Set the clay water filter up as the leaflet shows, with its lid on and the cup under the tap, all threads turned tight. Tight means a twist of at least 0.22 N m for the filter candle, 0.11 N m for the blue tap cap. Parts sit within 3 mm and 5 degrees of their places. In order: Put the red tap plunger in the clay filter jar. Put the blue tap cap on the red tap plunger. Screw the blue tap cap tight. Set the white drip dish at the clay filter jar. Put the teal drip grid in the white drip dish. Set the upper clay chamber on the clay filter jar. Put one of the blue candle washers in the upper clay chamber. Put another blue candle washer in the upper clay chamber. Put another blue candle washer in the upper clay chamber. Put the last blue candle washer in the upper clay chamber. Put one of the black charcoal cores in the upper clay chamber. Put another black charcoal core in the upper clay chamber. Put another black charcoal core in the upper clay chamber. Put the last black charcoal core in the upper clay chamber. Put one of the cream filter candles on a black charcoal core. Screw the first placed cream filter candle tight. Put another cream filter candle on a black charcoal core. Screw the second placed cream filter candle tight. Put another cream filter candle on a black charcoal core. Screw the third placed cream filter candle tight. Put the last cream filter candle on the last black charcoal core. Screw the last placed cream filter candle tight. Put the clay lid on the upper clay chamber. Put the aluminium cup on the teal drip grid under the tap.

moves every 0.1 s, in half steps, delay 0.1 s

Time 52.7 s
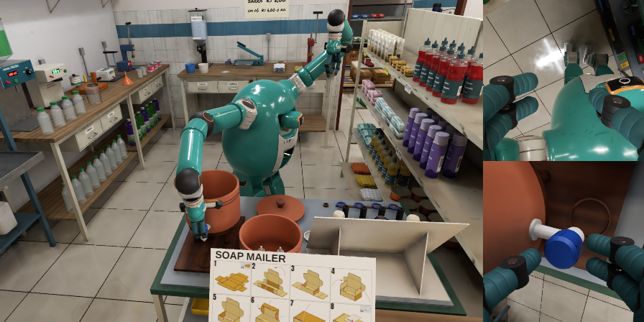C528 R463672459504594533518532407038t500472645i512527646m488527647e461604513 L602590632500600499442499419043t500531645i512470646m488470646e630569691

R502516504496408466500
R501514506496414468500
R500508504498446480500
R500502500499482494500
hold
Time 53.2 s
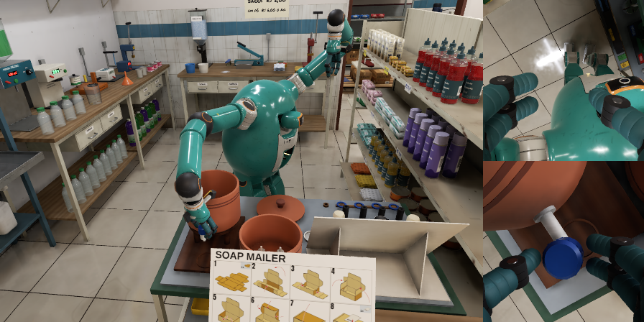C528 R463675460505594533578517440038t500472645i512527646m488527647e460604513 L602590632500600499442499419043t500531645i512470646m488470646e630569691

R500500500
Rt500504500i500496500m500496500
Rt500512500i500488500m500488500
Rm500488500
Rt500502499i500499499m500498499
Rt500504498i500500499m500498498
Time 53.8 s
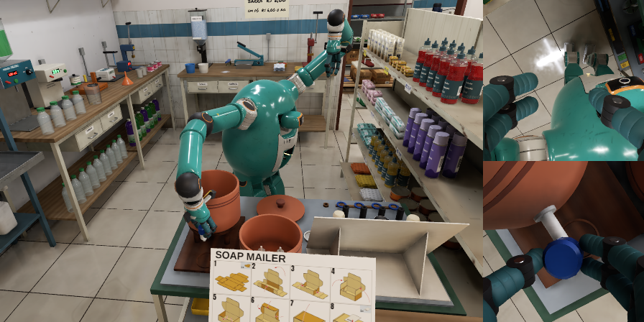C528 R463675460505594533578517440026t500478646i512520647m488521647e460605513 L602590632500600499442499419043t500531645i512470646m488470646e630569691

Rt500509496i500497498m500495497
R500500500500506502500t500510496i500495498m500494498
R500500500502540514500t500511496i500493498m500492498
R502500500503576528500
R502500500506592534500
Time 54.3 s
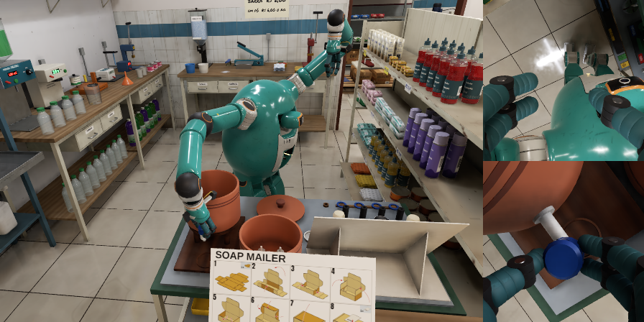C528 R463675460505594533569521431025t500478645i512520645m488521646e460604513 L602590632500600499442499419043t500531645i512470646m488470646e630569691

R502500500506596536500i500495499
R500500500506596534500
R500498500506596534500
R500498500506596536500
R500500500506596536500
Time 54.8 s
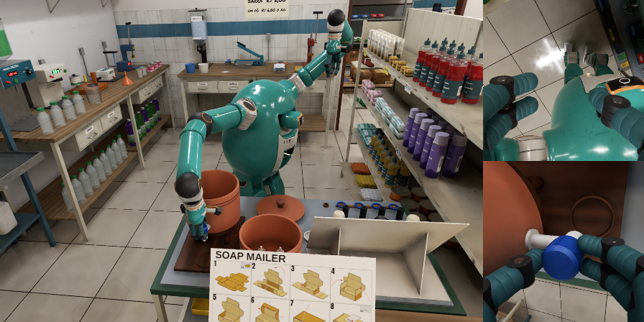C528 R463676460506594533481534408026t500477646i512519645m488520646e460605513 L602590632500600499442499419043t500531645i512470646m488470646e630569691

R500500500506596534500t500511497i500496500m500495499
R500500500506596534500t500510497m500496499
R500500500506596534500t500511496
R498500500506596536500t500511496i500494499m500494498
R498502500506596536500i500493498
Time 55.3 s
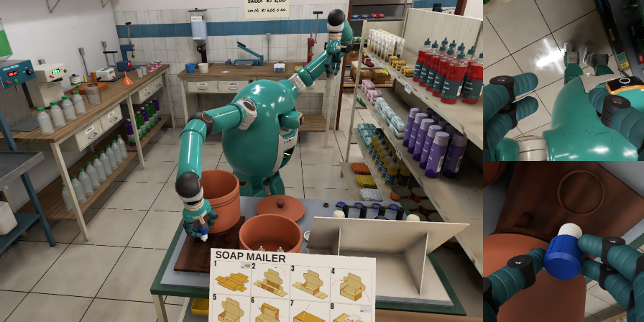C528 R463675460506594533408518465025t500478645i512520646m488520646e460605513 L602590632500600499442499419043t500531645i512470646m488470646e630569691

R498502500506590532500
R498500500505566524500m500493498
R498500502502540516500e504492500
R498502502501530512500
R496502502501526510500
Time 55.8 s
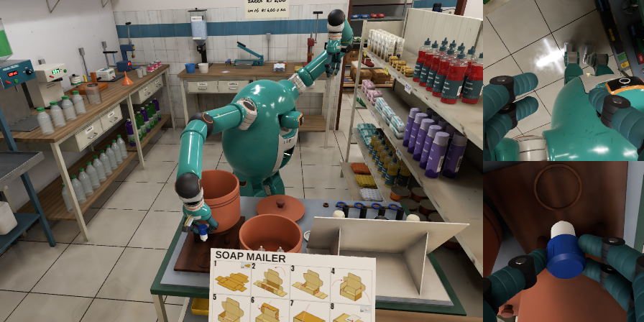C528 R463675459506594534406494533023t500480644i512520646m488521647e460604513 L602590632500600499442500419043t500531645i512470646m488470646e630569691

R496502502503526510500
R496502502503526510500
R496502502503526512500
R496502502501526512500t500507498i500492497m500492497
R496502502501526512500
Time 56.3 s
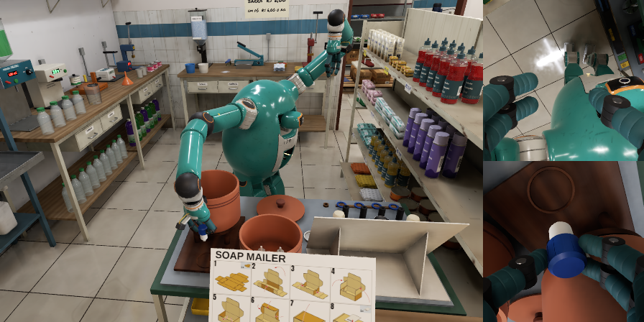C528 R463675459506594533418486555023t500480644i512520646m488521647e461604513 L602590632500600499442499419043t500531645i512470646m488470646e630569691

R496502502503524510500
R496502502503514506500
hold
hold
R496504502503510506500
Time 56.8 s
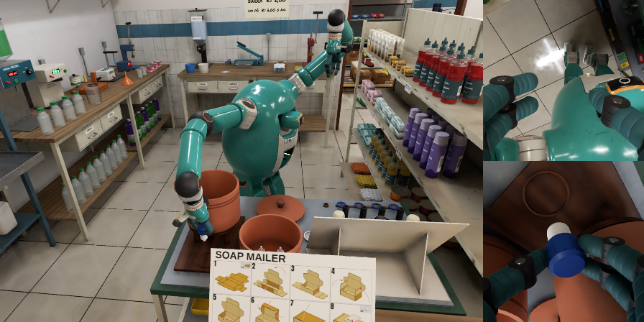C528 R463675459507594533429481568023t500480644i512520646m488521647e460604513 L602590632500600499442499419043t500531645i512470646m488470646e630569691

R496504502503520510500
R496502502503522510500
R496502502503522510500
R496502502503524510500
R496502502503524510500
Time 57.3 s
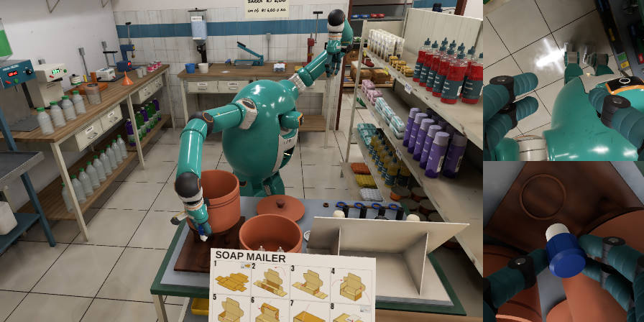C528 R463675459507594533443477578024t500480644i512521646m488521647e460604513 L602590632500600499442499419043t500531645i512470646m488470646e630569691

R496502502505524509500
R498502502505524509500
R498502502503522510500
R498500504503520510500
R498500504503512506500
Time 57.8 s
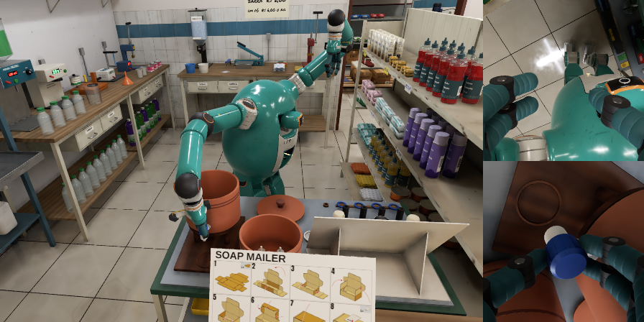C528 R463676459507594533464471589024t500479644i512521646m488521647e460604513 L602590632500600499442499419043t500531645i512470646m488470646e630569691

R498500502502504502500
hold
hold
R498498502t500504500i500496499m500496499
R498494500502494500500t500501500i500501500m500500501
R498484498501464490500t500499500i500502500m500502500
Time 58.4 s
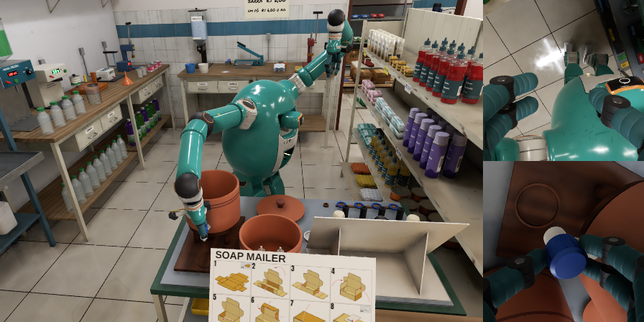C528 R463676459506594533470470591025t500479645i512521646m488521647e460604513 L602590632500600499442499419043t500531645i512470646m488470646e630569691

R497478494497432478500t500498500i500503500m500503500
R500484496497418472500t500497499i500504500m500503499
R502496500497416472500t500496500i500504500m500504500
R500500500497416472500i500503500m500504500
R500500500497414470500t500497501i500502500
